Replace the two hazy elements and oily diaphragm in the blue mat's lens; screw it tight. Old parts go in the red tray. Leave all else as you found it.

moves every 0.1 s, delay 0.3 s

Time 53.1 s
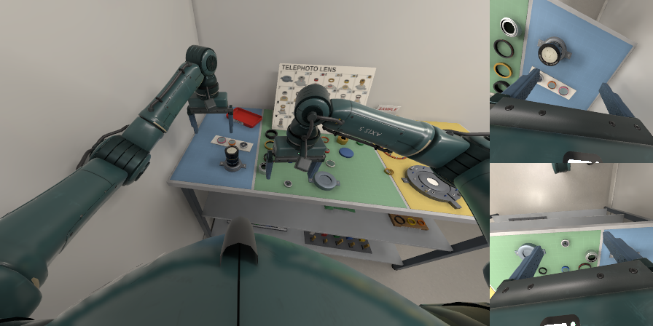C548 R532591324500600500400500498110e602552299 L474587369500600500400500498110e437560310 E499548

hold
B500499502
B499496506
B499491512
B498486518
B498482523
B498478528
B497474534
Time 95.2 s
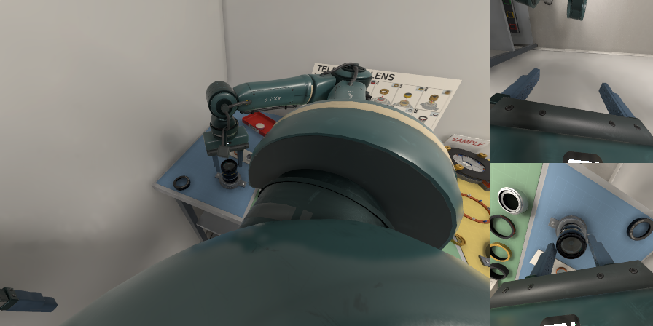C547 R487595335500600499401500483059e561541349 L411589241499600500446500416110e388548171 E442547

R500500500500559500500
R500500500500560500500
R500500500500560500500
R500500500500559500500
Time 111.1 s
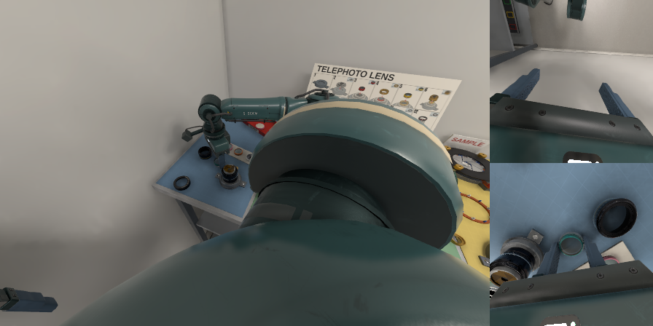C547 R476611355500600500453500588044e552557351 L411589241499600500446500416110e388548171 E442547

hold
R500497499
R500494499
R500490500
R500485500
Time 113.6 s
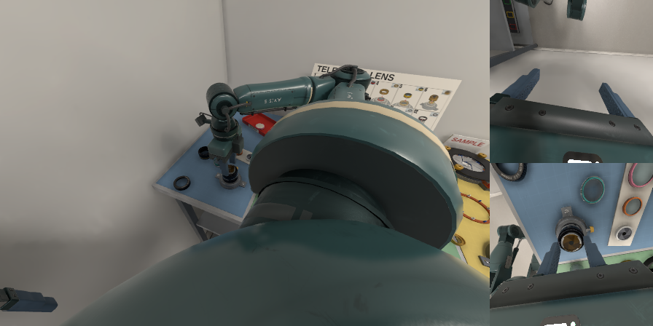C547 R487596335500600500537500593044e561542349 L411589241499600500446500416110e388548171 E442547

R500502500500500500460
R500502500500500500460
hold
hold
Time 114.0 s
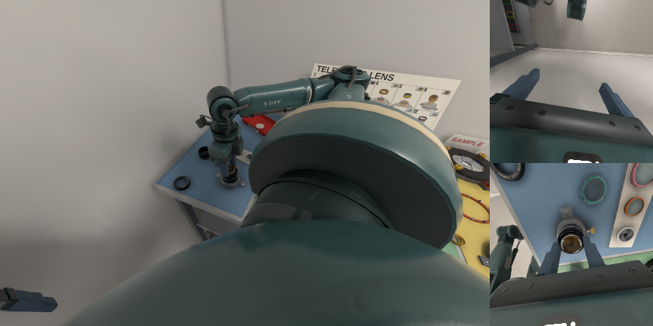C547 R487597335500600500537500593038e561542349 L411589241499600500446500416110e388548172 E442547

hold
R500501500
R500500500
R500498500
R500496500
R500494500
R501492503500501500500
R509493516500507500500
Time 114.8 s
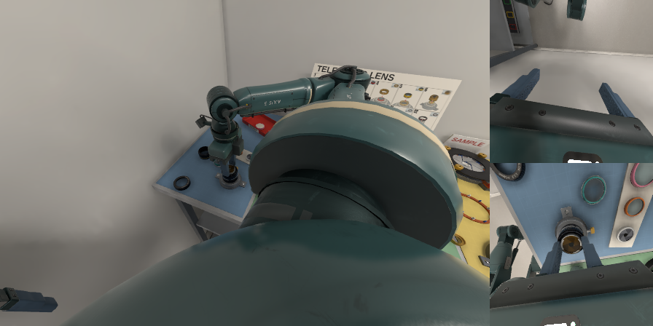C547 R487597335500600500537500593037e561542349 L411589241499600500446500416110e388548171 E442547

R518497532500513500500
R526501543500516500500
R529503549500517500500
R530504552500517500500
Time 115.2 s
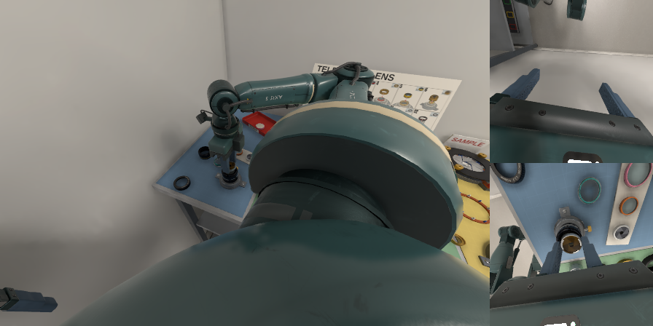C547 R489594337500600500541500591037e563538348 L411589241499600500446500416110e388548171 E442547

R530506552500517500500
R530507552501516500500
R530507552501516499500
R530507551501516499500
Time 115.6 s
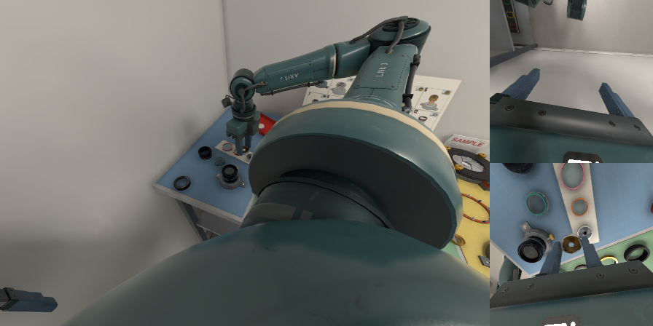C547 R501595357500600499562501578037e571519341 L411589241499600500446500416110e388548171 E442547

R529508551501517500500
R529509551501517500500
R528510549500516499500
R524510541500516499500
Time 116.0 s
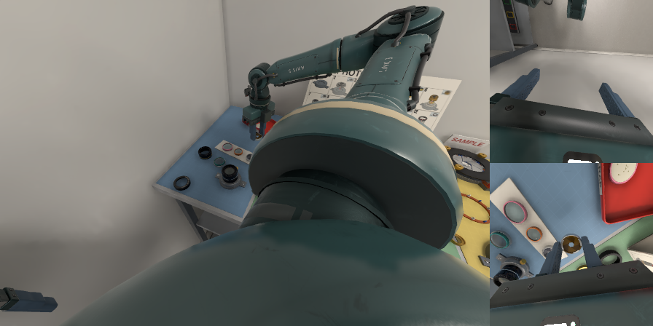C547 R514598380500600499579501561037e572517340 L411589241499600500446500416110e388548171 E442547

R517509530501515500500
R509505516501510500500
hold
hold
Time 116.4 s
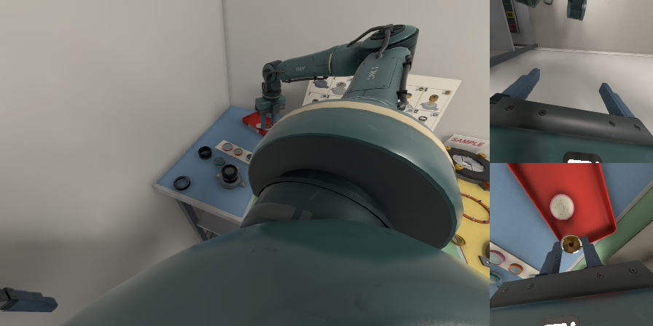C547 R526602400500600499592501540037e569524343 L411589241499600500446500416110e388548171 E442547

hold
hold
hold
R499507500
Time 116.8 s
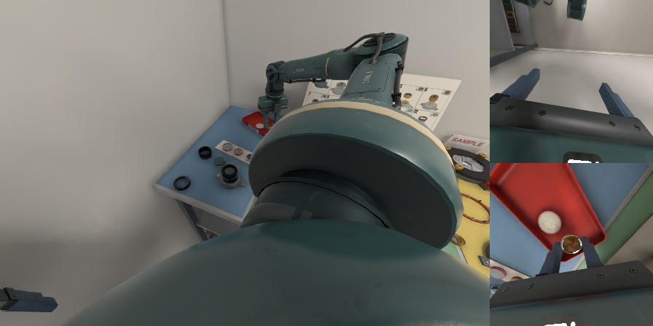C547 R528604404500600500595500531037e569526344 L411589241499600500446500416110e388548171 E442547

R499514500
R500515500
R501511500
R501507500
R500505500
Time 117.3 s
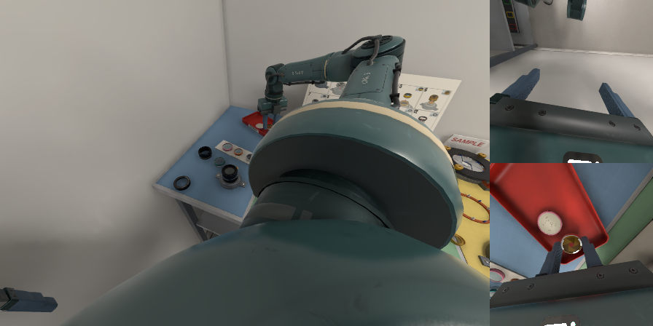C547 R528607404499600500595501532037e568527345 L411589241499600500446500416110e388548171 E442547

hold
hold
R500501500
hold
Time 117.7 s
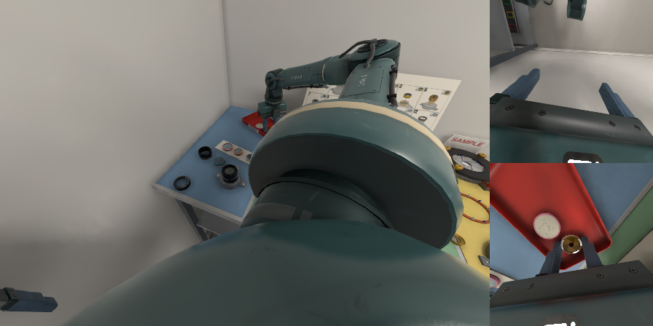C547 R528610404499600500595501532037e568529345 L411589241499600500446500416110e388548172 E442547

hold
hold
R500500500
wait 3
R500500500500500500510
R500501500500500500507
R500502500
R500501500
R500498500
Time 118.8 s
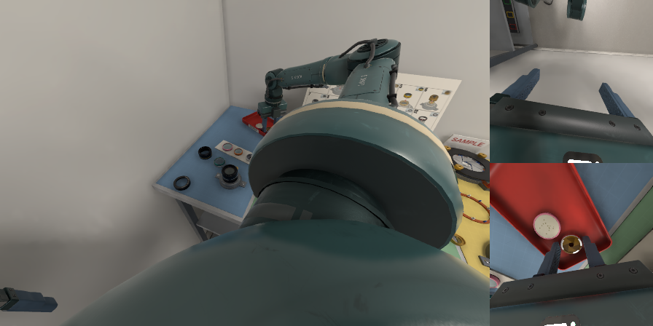C547 R528610404500600500595500531046e568528345 L411589241499600500446500416110e388548171 E442547

R500494500
R500491500
R496486494500505500500
R491478485500514500516
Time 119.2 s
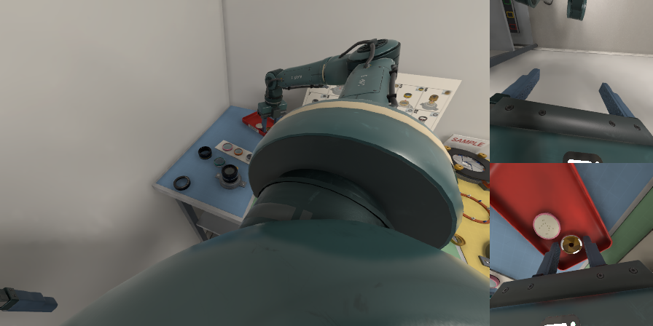C547 R528610404500600500595500531044e568528345 L411589241499600500446500416110e388548171 E442547

R485475473500519500500
R479479463500520500500
R475485457500521500500
R474489454500521500500
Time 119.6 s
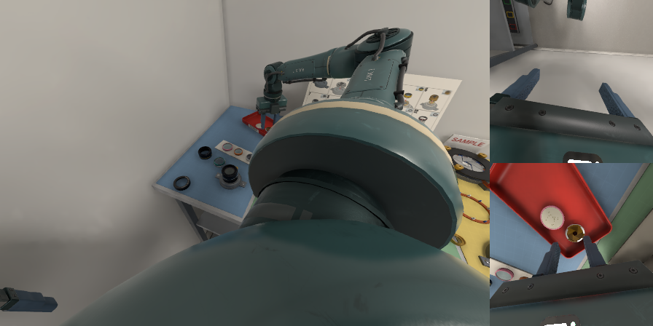C547 R526602400500600500598500519044e569524343 L411589241499600500446500416110e388548171 E442547

R473492453499521500500
R473494453499521500500
R473496454499521500500e500499500
R473497454500520500500
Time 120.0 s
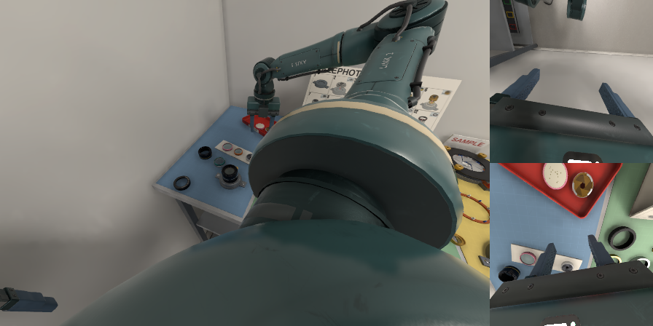C547 R515596381500600501599500489060e571514339 L411589241499600500446500416110e388548171 E442547

R472497454500520501500
R473498453499521501500
R473500453499521500500
R472502453500521500500
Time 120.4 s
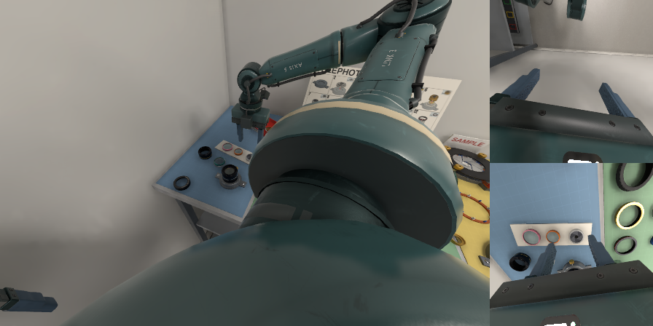C547 R503594361500600501592500460060e570513339 L411589241499600500446500416110e388548171 E442547

R476503460500521500500
R482504469500521500500
R489504481500516500500
R495502492
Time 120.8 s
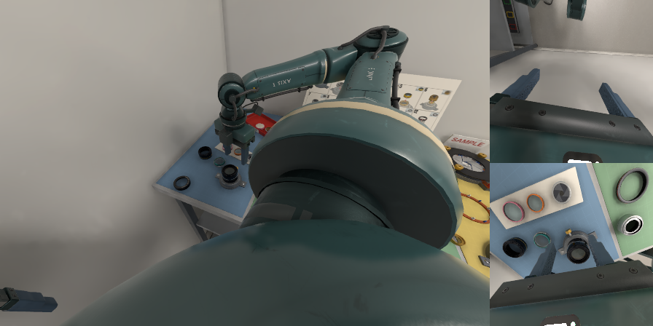C547 R491594341500600501575500434060e566524345 L411589241499600500446500416110e388548171 E442547

hold
hold
R500502500
R500509500
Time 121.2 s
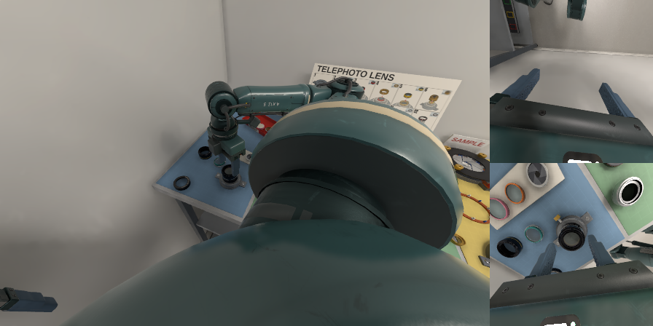C547 R487595335500600500562500422060e561548349 L411589241499600500446500416110e388548171 E442547

R500517500
R500516500
R500510500
R500504500500500501500
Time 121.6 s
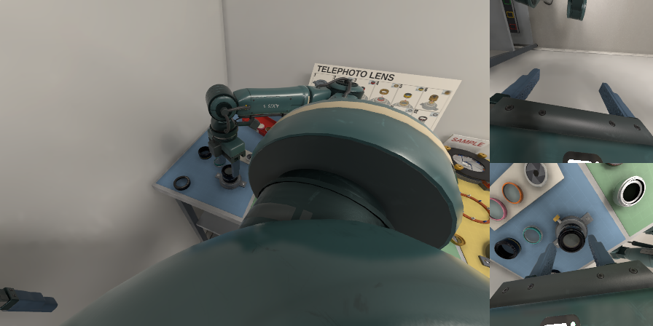C547 R487597335500600500562500422060e561549349 L411589241499600500446500416110e388548171 E442547

R500501500500500501460
R500500500500500500460
R500500500500500500460
R500500500500500500490
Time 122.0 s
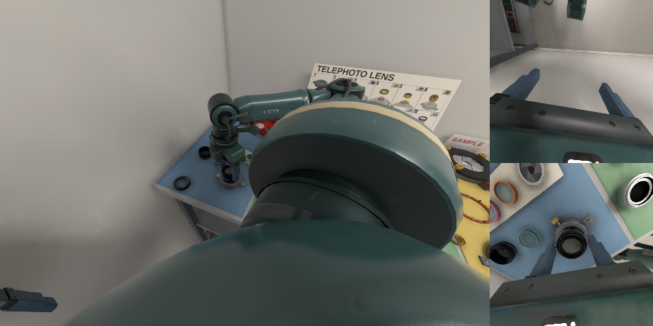C547 R487601335500600500562500422060e561549348 L411589241499600500446500416110e388548171 E442547

R500500500499496500490
R500500500499477500490
R500500500500455500500
R500500500500443500500
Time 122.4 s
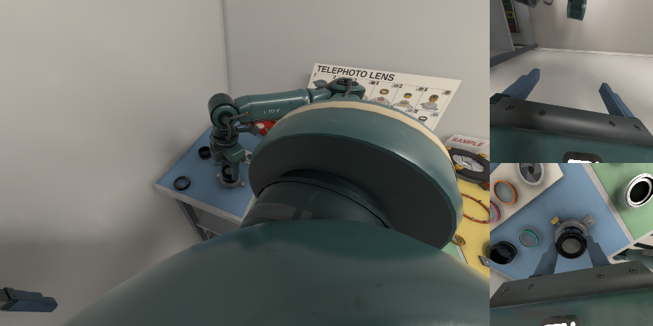C547 R487601335500600500563500422051e561548348 L411589241499600500446500416110e388548171 E442547

R500500500500441500500
R500500500500442500500
R500500500500442500500
R500500500500442500500
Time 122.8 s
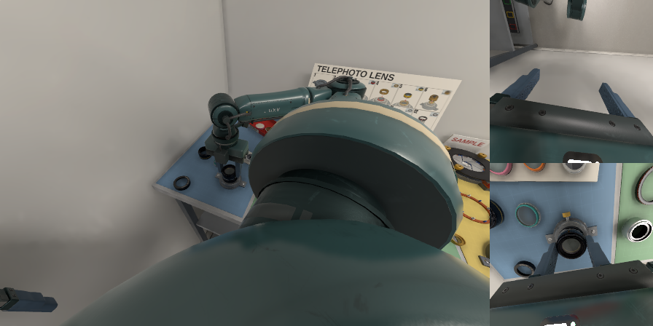C547 R487601335500600500597500475051e562548349 L411589241499600500446500416110e388548171 E442547

R500500500500443500500
R500500500500443500500
R500500500499442500500
R500500500499442500500
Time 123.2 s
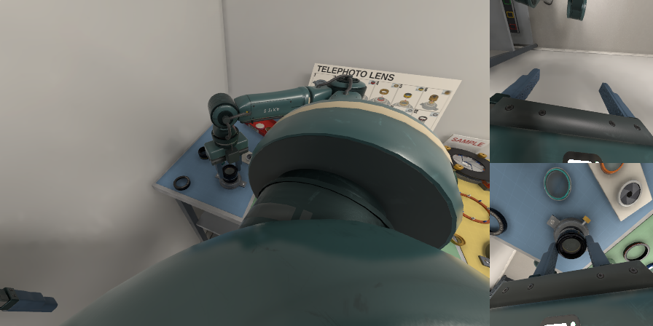C547 R487601335500600500582500557051e561547349 L411589241499600500446500416110e388548171 E442547

R499500500500443500500
R499500500499443500500
R499500500499442500500
R500500500499442500500
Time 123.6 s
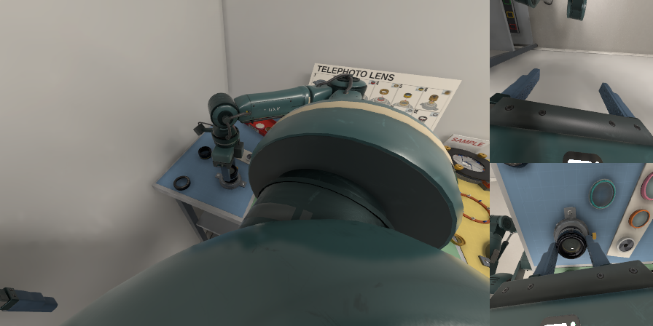C547 R487601335500600500512500599051e561546349 L411589241499600500446500416110e388548171 E442547

R500500500499442500500
R500500500499442500500
R500500500499443500500
R500500500499443500500
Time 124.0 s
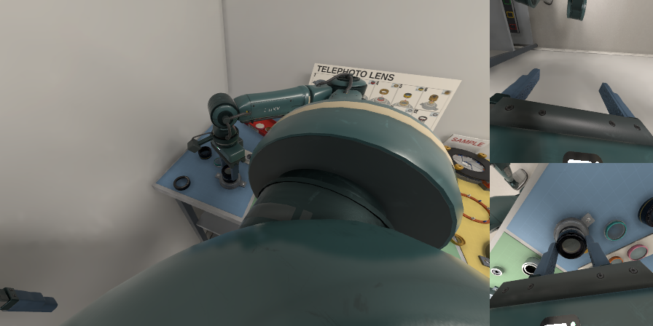C547 R487601335500600500433500575051e561546349 L411589241499600500446500416110e388548171 E442547

R500500500499442500500
R500500500500442499500
R500500500500443500500
R500500500500443500500
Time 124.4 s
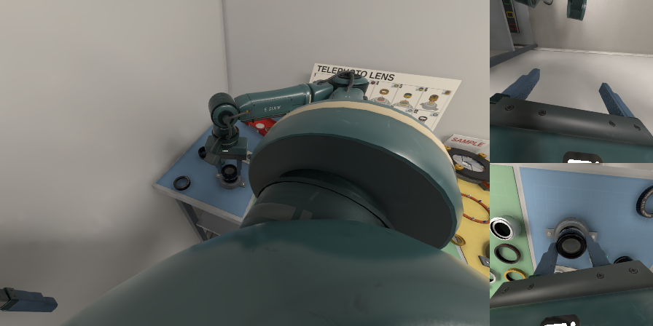C547 R487601335499600500400499499051e562545349 L411589241499600500446500416110e388548171 E442547

R500500500500442500500
R500500500500442500500
R500500500500446500500
R500500500500466500500
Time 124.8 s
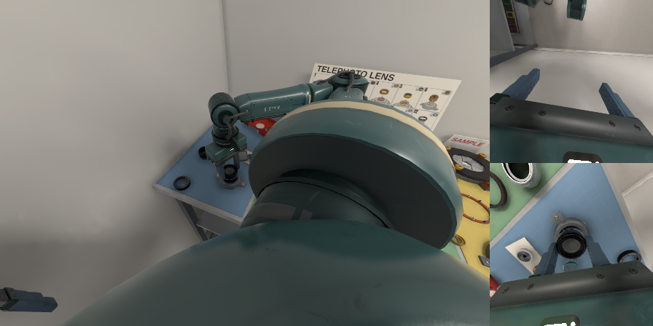C547 R487601335500600500434500425051e562545349 L411589241499600500446500416110e388548171 E442547

R500500500500487500500
hold
hold
R500500500500524500510
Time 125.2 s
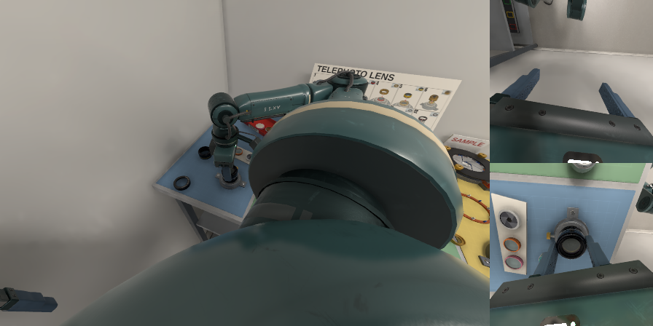C547 R487601335500600500490500400051e561545349 L411589241499600500446500416110e388548171 E442547

R500500500500549500508
R500500500500559500500
R500500500500559500500
R500500500500559500500
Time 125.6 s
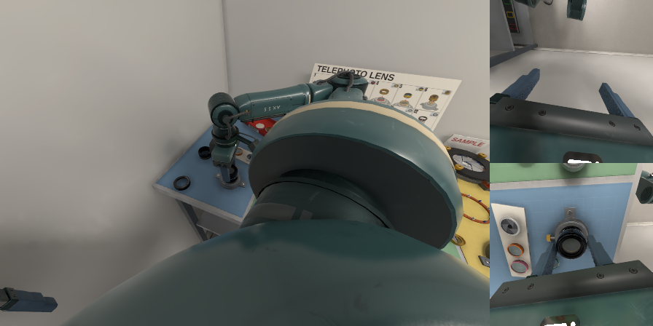C547 R487601335500600500468500405061e561545349 L411589241499600500446500416110e388548171 E442547

R500500500500559500500
R500500500500559500500
R500500500500560500500
R500500500500560499500
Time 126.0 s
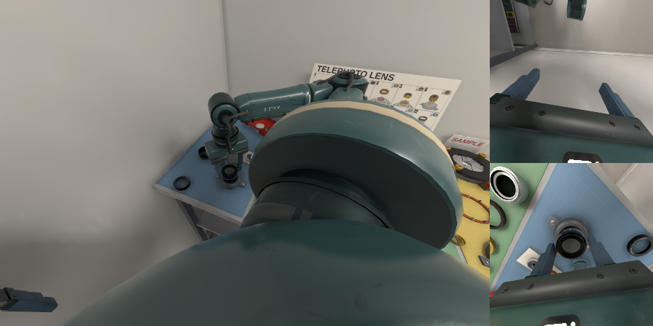C547 R487601335500600500407500464059e561545349 L411589241499600500446500416110e388548171 E442547

R500500500500559499500
R500500500500559500500
R500500500501559500500
R500500500501559500500
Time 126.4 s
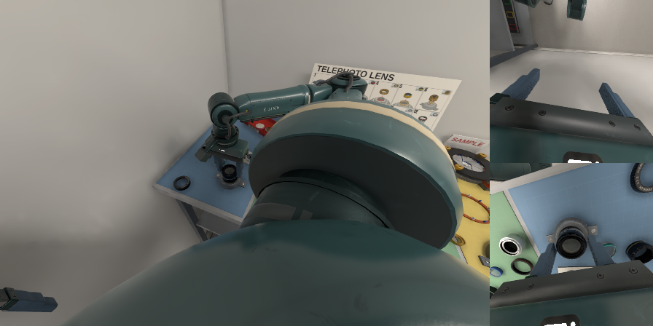C547 R487601335500600499413500549059e561545349 L411589241499600500446500416110e388548171 E442547

R499500500500560500500
R500500500500560500500
R500500500500559500500
R500500500501559500500
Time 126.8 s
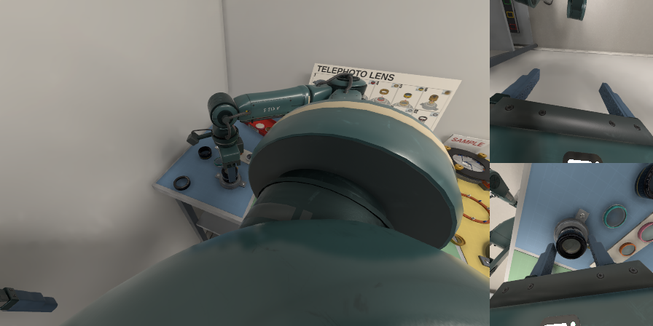C547 R487601335500600500481500598059e561546349 L411589241499600500446500416110e388548171 E442547

R500500500500555500460
R500500500500533500460
R500500500500506500460
R500500499500475500490
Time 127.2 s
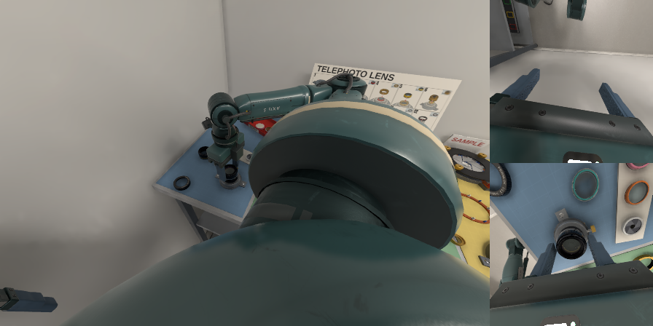C547 R487601335500600500563500577059e561546349 L411589241499600500446500416110e388548171 E442547

R500500500500453500490
R500500500500443500490
R500500500500441500500
R500500500500441500500
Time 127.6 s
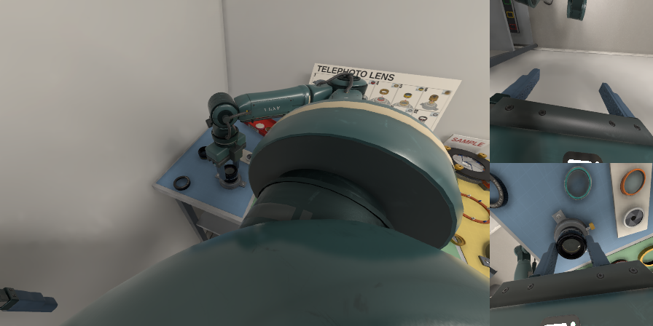C547 R487601335500600500558500581051e561546349 L411589241499600500446500416110e388548171 E442547

R500500500500441500500
R500500500500442500500
R500500500500441500500
R500500500499441500500
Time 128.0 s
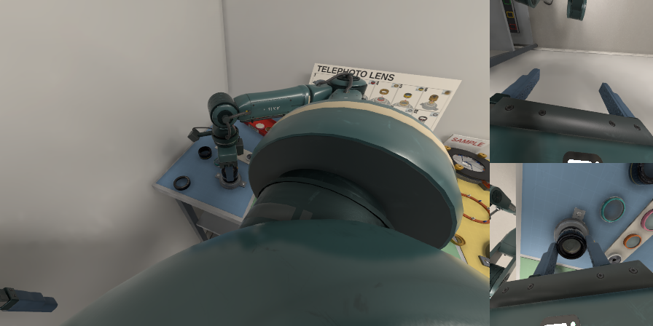C547 R487601335500600500476500597051e561546349 L411589241499600500446500416110e388548171 E442547

R500500500499441500500
R500500500500441500500
R500500500500441500500
R500500500499441500500
